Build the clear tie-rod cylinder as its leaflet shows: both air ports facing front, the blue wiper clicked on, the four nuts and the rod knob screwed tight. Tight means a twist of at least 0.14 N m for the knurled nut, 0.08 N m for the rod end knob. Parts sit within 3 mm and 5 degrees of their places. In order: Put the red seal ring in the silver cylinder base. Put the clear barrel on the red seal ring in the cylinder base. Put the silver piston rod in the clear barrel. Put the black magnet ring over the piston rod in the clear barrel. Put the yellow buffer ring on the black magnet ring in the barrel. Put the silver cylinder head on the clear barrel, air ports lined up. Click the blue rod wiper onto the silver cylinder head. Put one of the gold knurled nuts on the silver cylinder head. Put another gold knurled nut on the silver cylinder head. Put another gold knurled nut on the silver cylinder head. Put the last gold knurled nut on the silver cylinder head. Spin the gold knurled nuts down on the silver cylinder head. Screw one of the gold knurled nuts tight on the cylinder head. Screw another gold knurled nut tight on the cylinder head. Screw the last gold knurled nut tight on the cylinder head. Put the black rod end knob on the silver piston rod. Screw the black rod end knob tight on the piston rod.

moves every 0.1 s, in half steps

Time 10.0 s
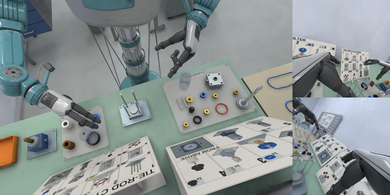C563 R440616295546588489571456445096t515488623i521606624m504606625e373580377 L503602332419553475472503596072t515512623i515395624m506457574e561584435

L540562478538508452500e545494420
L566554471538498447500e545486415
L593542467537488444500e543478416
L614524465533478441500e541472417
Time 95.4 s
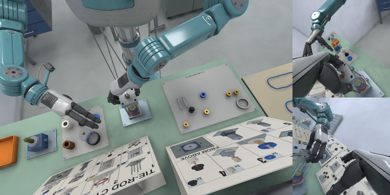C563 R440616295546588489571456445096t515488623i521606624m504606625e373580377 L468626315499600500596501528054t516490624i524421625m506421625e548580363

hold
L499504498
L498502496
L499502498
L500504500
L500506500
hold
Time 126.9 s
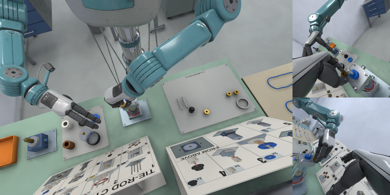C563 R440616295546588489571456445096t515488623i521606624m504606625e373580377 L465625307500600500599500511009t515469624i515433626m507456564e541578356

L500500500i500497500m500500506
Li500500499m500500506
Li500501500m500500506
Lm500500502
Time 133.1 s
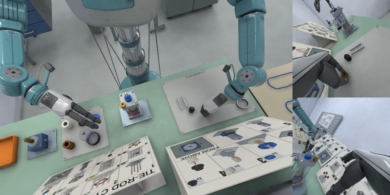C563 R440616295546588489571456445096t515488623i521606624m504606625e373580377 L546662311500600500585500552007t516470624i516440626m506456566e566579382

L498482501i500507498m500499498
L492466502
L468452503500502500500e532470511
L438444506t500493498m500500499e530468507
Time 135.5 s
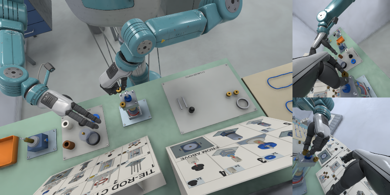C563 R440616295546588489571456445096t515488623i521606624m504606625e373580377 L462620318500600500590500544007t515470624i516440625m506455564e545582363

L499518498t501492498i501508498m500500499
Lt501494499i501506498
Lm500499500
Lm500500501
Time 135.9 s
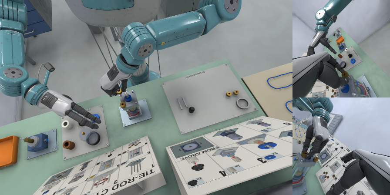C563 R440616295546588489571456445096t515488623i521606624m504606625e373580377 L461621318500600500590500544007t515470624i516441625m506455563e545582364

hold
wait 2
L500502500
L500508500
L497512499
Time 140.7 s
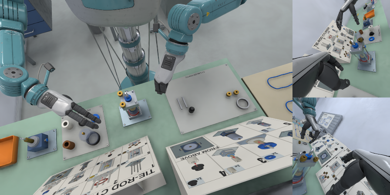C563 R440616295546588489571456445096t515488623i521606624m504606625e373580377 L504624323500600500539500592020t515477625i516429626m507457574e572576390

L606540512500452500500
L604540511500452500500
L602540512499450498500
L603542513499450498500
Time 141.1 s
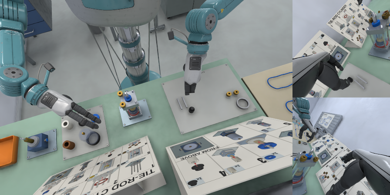C563 R440616295546588489571456445096t515488623i521606624m504606625e373580377 L526632325500600500505500600020t515477625i516429626m507457574e579572401

L606544514499452498500
L607544513499452498500
L606542512502450499500
L606542510502450499500e496506527
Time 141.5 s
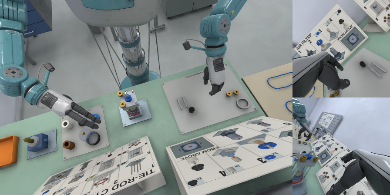C563 R440616295546588489571456445096t515488623i521606624m504606625e373580377 L548641328500600500470500595020t515477625i516429626m507457574e580571411

L603542509499452498500e493510521
L597540510499456498500
L585534509500460500500
L562524507500470500500
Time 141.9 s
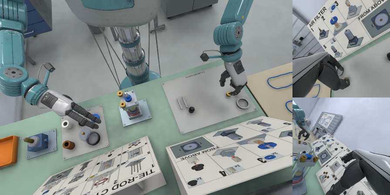C563 R440616295546588489571456445096t515488623i521606624m504606625e373580377 L568649330500600500441500581020t515477625i515429626m507457574e578573414

L538516505499480498500
L517508503
hold
hold
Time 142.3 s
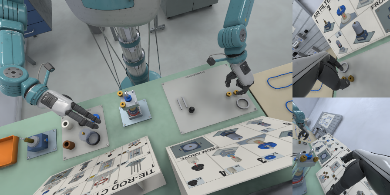C563 R440616295546588489571456445096t515488623i521606624m504606625e373580377 L573651331500600499434501575020t515477625i515429626m507457574e577574415

hold
hold
L500514500
L501528502
L499542503502500499500
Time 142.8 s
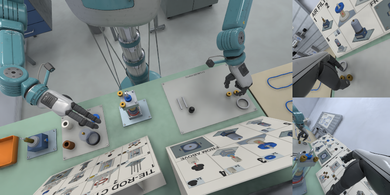C563 R440616295546588489571456445096t515488623i521606624m504606625e373580377 L574655331500600500434501575020t515477625i516429626m507457574e575576415

L498546501
L500540500
L500528500
hold
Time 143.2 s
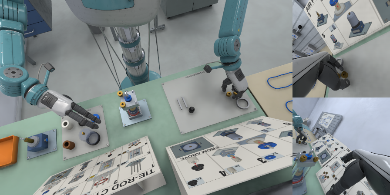C563 R440616295546588489571456445096t515488623i521606624m504606625e373580377 L573662331501600500434500576020t515477625i516429626m507457574e572581414

L500504500
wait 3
Lt500494500i500506500
hold
Lt500494500i500507500
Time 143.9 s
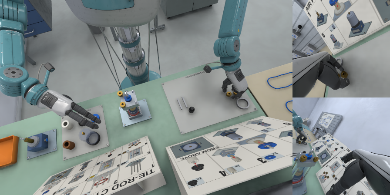C563 R440616295546588489571456445096t515488623i521606624m504606625e373580377 L573663331501600500434501576014t515473625i516432626m507457574e571581414

Lt500495500i500507500
Lt500496500i500507500
Lt500496500i501507500
Lt500499499i500504499
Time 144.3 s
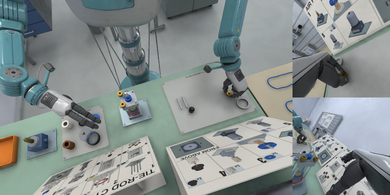C563 R440616295546588489571456445096t515488623i521606624m504606625e373580377 L573662331501600500434501576007t515470625i516439626m507457574e571581414

Lt500493498i501508497m500500499
Lt501487496i502512495m500500497
Lt501484495i502514495
Lt502484495m500500497
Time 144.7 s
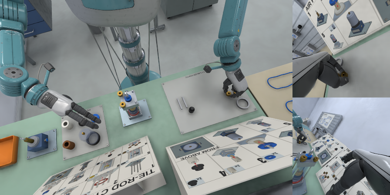C563 R440616295546588489571456445096t515488623i521606624m504606625e373580377 L573663331501600500434500576005t515469624i516441625m507456572e571581414

Lm500500497
Lm500500497
Lm500500497
hold
Lt502486496m500500497
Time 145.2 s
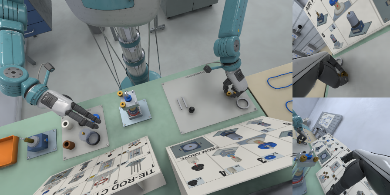C563 R440616295546588489571456445096t515488623i521606624m504606625e373580377 L573663331501600500434500576005t515468624i516440626m507456567e571581414

hold
L500496500
L497482499m500500497
L490466498500502500500e518480500
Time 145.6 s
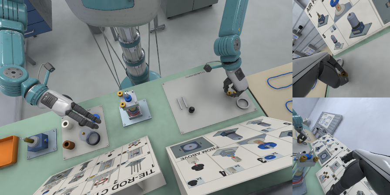C563 R440616295546588489571456445096t515488623i521606624m504606625e373580377 L573660331501600500435501576005t515468624i516440626m507456564e572580414

L458456492500508500500
L425456484501514502500m500499499
L403456479501516502500
L395456479500518500500
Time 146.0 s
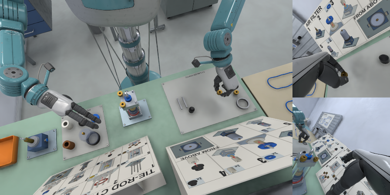C563 R440616295546588489571456445096t515488623i521606624m504606625e373580377 L557651328500600500442500581006t515468624i516440626m507455563e572580412

L395456479500520500500e481520471
L396456476500520500500e478522464
L396458476500518500500e471526461
L396458476501518502500
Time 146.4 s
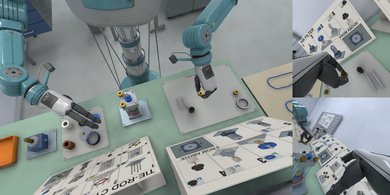C563 R440616295546588489571456445096t515488623i521606624m504606625e373580377 L536642323501600500454501589006t515468624i516440626m507455563e567585406

L395456479501520502500
L394456481500520500500
L394458481500520500500
L395458479500518500500
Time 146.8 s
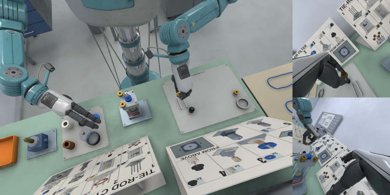C563 R440616295546588489571456445096t515488623i521606624m504606625e373580377 L514633319501600500467500594006t515468624i516440626m507455563e558591397

L395458479501518502500
L393456478501520502500e436514438
L393458478500520500500e433508437
L394460477500518500500
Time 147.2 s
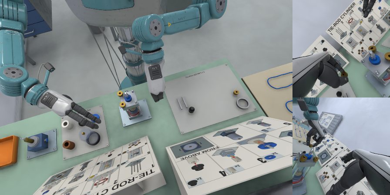C563 R440616295546588489571456445096t515488623i521606624m504606625e373580377 L492624314501600500480500598006t515468624i516440626m507455563e544594384

L403464479501518502500
L415470482501516502500
L444492490500510500500
L474512497498506501500
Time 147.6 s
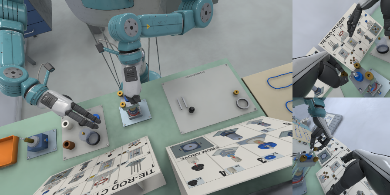C563 R439616295546588489571456445096t515488623i521606624m504606625e373580377 L476620311501600500489500599006t515468624i516440626m507455563e531594375

L494516501
hold
hold
hold
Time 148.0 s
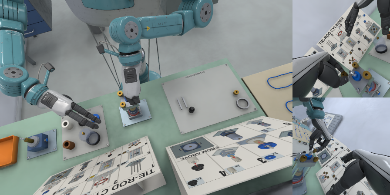C563 R440616295546588489571456445096t515488623i521606624m504606625e373580377 L476622311500600500490500599006t515468624i516440626m507455563e531595376

hold
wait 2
L499502498
L499508498
L499510498502498499500
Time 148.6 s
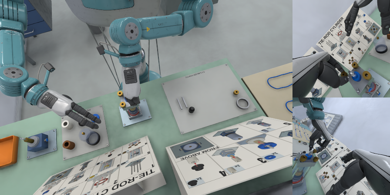C563 R440616295546588489571456445096t515488623i521606624m504606625e373580377 L476623311500600500490500599006t515468624i516440626m507455563e531595376

L500512500
L499510498
L500512500
L501512502
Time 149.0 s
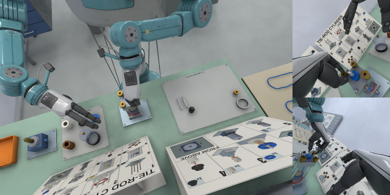C563 R440616295546588489571456445096t515488623i521606624m504606625e373580377 L476625311500600501489499599006t515468624i516440626m507455563e530595377

hold
hold
L500494500
L498486501498502501500
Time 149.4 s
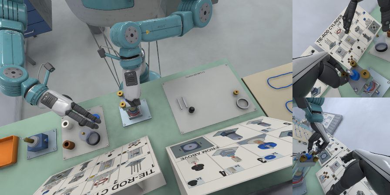C563 R440616295546588489571456445096t515488623i521606624m504606625e373580377 L476625311501600501489499599006t515468624i515440626m507455563e531595377

L498482501
L500478500
hold
hold
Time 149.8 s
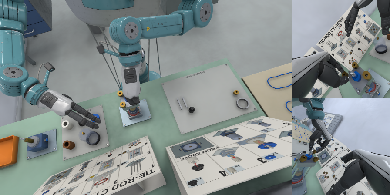C563 R440616295546588489571456445096t515488623i521606624m504606625e373580377 L476622311500600499490501599005t516468624i515440626m507455563e531595377

L500500500
hold
hold
hold
L500504500
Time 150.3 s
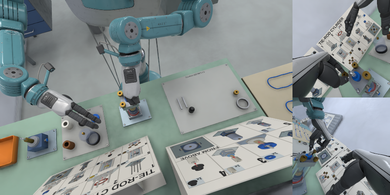C563 R440616295546588489571456445096t515488623i521606624m504606625e373580377 L476622311500600499490501599005t516468624i515440626m507455563e531595377

L501508497
L501510497
L500512500502498499500
L500514500
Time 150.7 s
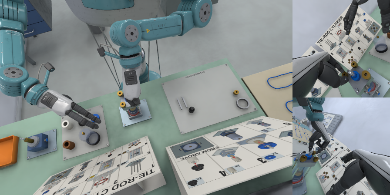C563 R440616295546588489571456445096t515488623i521606624m504606625e373580377 L476624311500600500489500599005t516468624i515440626m507455563e531595377

L499510498500500500500
L500500500500500500500
hold
hold
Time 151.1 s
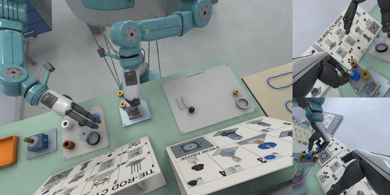C563 R440616295546588489571456445096t515488623i521606624m504606625e373580377 L476625311500600500489500599006t516468624i516440626m507455563e530595377

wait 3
Lt501488496i502512496
Lt501495499i501505499
Lt500501500i500499500
Lt500501500i500499500
Lt500502500i500498500
Lt500502500i500498500
Lt500504500i499495500m500500501
L499500498t500506500i499493500m500500502
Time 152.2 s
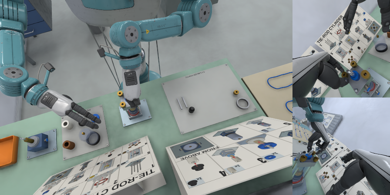C563 R440616295546588489571456445096t515488623i521606624m504606625e373580377 L476625311500600500489500599013t515473624i515435626m507455563e530595377

Lt500503500m500501507
Lm499501504
Lm499501507
Lm499500505
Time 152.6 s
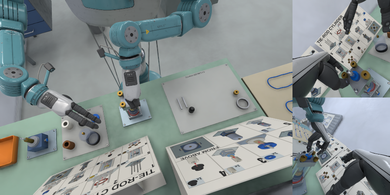C563 R440616295546588489571456445096t515488623i521606624m504606625e373580377 L476625311500600500489500599017t515475624i515430626m506457570e530595377

Lm500500505
hold
Lm500500502
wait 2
L510488502500498500500t500503500i501498499
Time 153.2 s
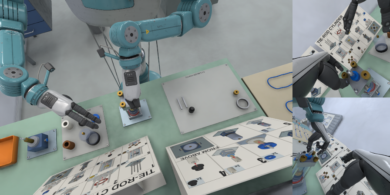C563 R440616295546588489571456445096t515488623i521606624m504606625e373580377 L476624311500600500489500599017t515475624i515430626m506457574e530595377

L523480506500494500500
L555494513500486500500t500502500i500499500
L585516518500476500500
L603528522500470500500
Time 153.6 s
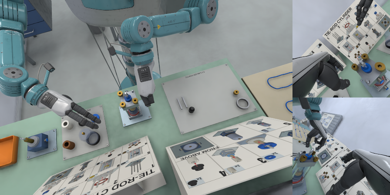C563 R440616295546588489571456445096t515488623i521606624m504606625e373580377 L489625313500600500476500597020t515478624i515429626m506457574e536596381

L606532525500470500500
L608532524500470500500e564492553
L609532521500468500500e561486550
L609530521499468498500e554486549
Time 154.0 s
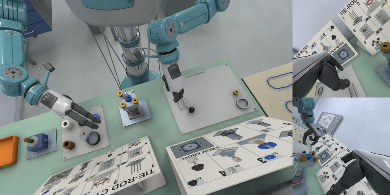C563 R440616295546588489571456445096t515488623i521606624m504606625e373580377 L512631318499600500455500589020t515478624i515429626m506457574e549594393

L606528521499468498500e547486548
L606528521500468500500e543484546
L606530521500470500500e540480545
L610532523502470499500e537480542
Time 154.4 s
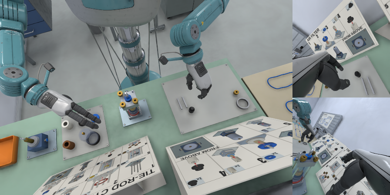C563 R440616295546588489571456445096t515488623i521606624m504606625e373580377 L534637323499600500437500578020t515478624i515429626m506457574e559591403

L610532523501468497500e532480538
L607534522499468498500
L607534522500468500500
L609534521500470500500
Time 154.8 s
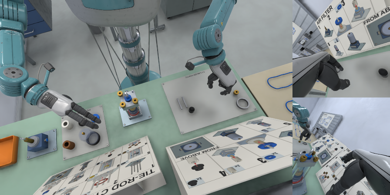C563 R440616295546588489571456445096t515488623i521606624m504606625e373580377 L557644328499600500421499561020t515478624i515429626m506457574e564587410

L609532521499470498500
L604532520499470498500e513488513
L592528519500474500500
L567520513500480500500
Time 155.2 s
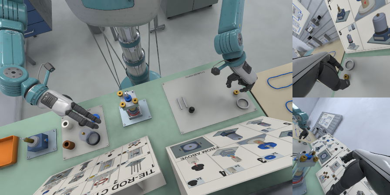C563 R440616295546588489571456445096t515488623i521606624m504606625e373580377 L577650332499600500410499544020t515478624i515429626m506457574e567584413

L542512508500488500500
L520506504499494498500
hold
hold
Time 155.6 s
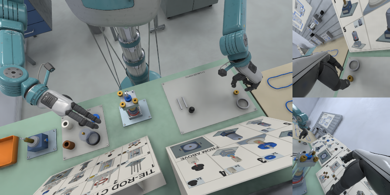C563 R440616295546588489571456445096t515488623i521606624m504606625e373580377 L581652333500600499409500541020t515478624i515429626m506457574e567584414

hold
hold
L501514502
L502528504
L502540504502500499500
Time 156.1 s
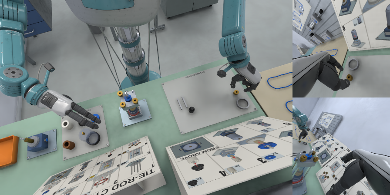C563 R440616295546588489571456445096t515488623i521606624m504606625e373580377 L581654333500600499409500541020t515478624i515429626m506457574e566585414

L501544502
L500538500
L500524500
L500512500
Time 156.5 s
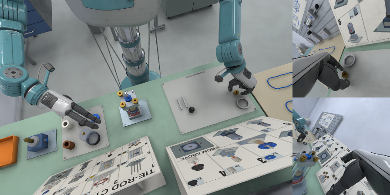C563 R440616295546588489571456445096t515488623i521606624m504606625e373580377 L581662333500600500409500541020t515478624i515429626m506457574e564588412

hold
hold
hold
Lt500495500i500506500
hold
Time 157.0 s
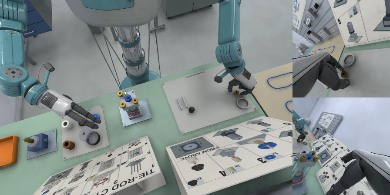C563 R440616295546588489571456445096t515488623i521606624m504606625e373580377 L581662333500600500409500541016t515475624i515431626m506457574e563588412

Lt500495500i500507500
Lt500496500i500507500
Lt500496500i501507500
Lt500496500i501507500
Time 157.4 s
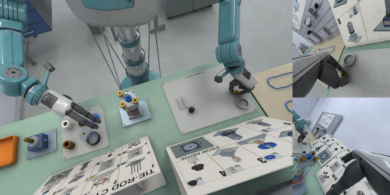C563 R440616295546588489571456445096t515488623i521606624m504606625e373580377 L581662333500600500409500541008t515471624i516439626m506457574e563588412

Lt500496500i501507500
Lt500497499i500506498
Lt500491497i501510496m500500497
Lt501486495i502514494
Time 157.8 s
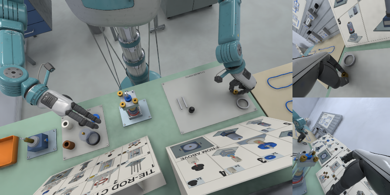C563 R440616295546588489571456445096t515488623i521606624m504606625e373580377 L581662333500600500409500541006t515471624i516442626m506457573e563588412

Lt501484495m500500497
Li502514495m500500497
Lm500500497
Lm500500497
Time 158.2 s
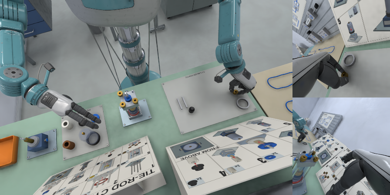C563 R440616295546588489571456445096t515488623i521606624m504606625e373580377 L581662333500600500409500541006t515470624i516442626m506456569e563588412

Lm500500497
hold
Lm500500497
L500496500
L497482499500502500500t502485496m500500497
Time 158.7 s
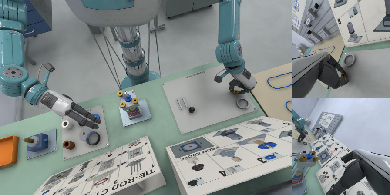C563 R440616295546588489571456445096t515488623i521606624m504606625e373580377 L581662333500600500409500541006t515470624i516442626m506456565e563588412

L493468499500506500500e520484508
L471464496500524500500
L446466496500542500500m500499498
L430470495501554502500
